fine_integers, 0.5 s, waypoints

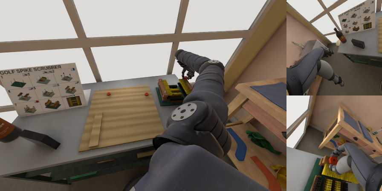R 238 -838 134, 0 0 -100, -84 -54 0, 25, tips 14 26 124, 24 64 125, 7 66 125, -10 43 56, -22 42 51. L 401 303 461, 0 0 -100, -100 0 0, 96, tips 15 12 123, 21 -106 124, 4 -106 125, -13 -107 122, -28 -104 102. Base. Head -52 44. Camera 101 -65 604, 44 -57 -70, -79 -61 0
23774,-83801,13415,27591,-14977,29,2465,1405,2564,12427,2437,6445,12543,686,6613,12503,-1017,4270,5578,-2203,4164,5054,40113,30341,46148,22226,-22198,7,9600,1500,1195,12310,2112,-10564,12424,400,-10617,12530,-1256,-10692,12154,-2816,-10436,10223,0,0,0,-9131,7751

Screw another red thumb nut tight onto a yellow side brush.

23198,-84971,13752,27987,-14284,56,2660,1447,2397,12442,2436,6646,12544,666,6796,12505,-1029,4291,5555,-2145,4122,5095,40079,30312,46168,22227,-22198,10,9600,1499,1195,12310,2112,-10563,12425,400,-10616,12531,-1257,-10692,12153,-2817,-10435,10223,1,0,5,-9126,7752
